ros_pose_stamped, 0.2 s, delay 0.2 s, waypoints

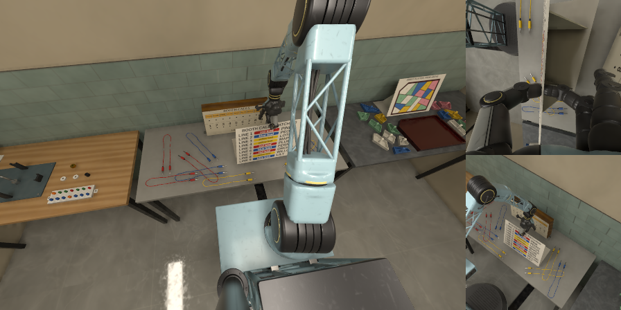R 644 -124 310, -21 -1 -98, 98 6 -21, 0, tips 0 -13 157, 30 103 173, 0 8 159, -30 103 173. Base. Camera 8 194 1067, 52 -8 -85, -14 -99 0
pose: {position: {x: 0.6438, y: -0.1240, z: 0.3105}, orientation: {x: -0.682, y: -0.723, z: 0.077, w: 0.075}}
gripper: {position: 0.0000}
thumb: {thumb_x: 0.0000, thumb_y: -0.0128, thumb_z: 0.1570}
index: {index_x: 0.0303, index_y: 0.1025, index_z: 0.1733}
middle: {middle_x: 0.0000, middle_y: 0.0077, middle_z: 0.1591}
ring: {ring_x: -0.0303, ring_y: 0.1025, ring_z: 0.1733}
base: {forward: 0.0000, left: 0.0000, turn_left: 0.000}

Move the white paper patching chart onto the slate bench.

pose: {position: {x: 0.6438, y: -0.1240, z: 0.3165}, orientation: {x: -0.682, y: -0.723, z: 0.078, w: 0.076}}
gripper: {position: 0.0006}
thumb: {thumb_x: 0.0000, thumb_y: -0.0041, thumb_z: 0.1522}
index: {index_x: 0.0303, index_y: 0.1013, index_z: 0.1740}
middle: {middle_x: 0.0000, middle_y: -0.0065, middle_z: 0.1504}
ring: {ring_x: -0.0303, ring_y: 0.0990, ring_z: 0.1749}
base: {forward: 0.0001, left: 0.0000, turn_left: -0.001}
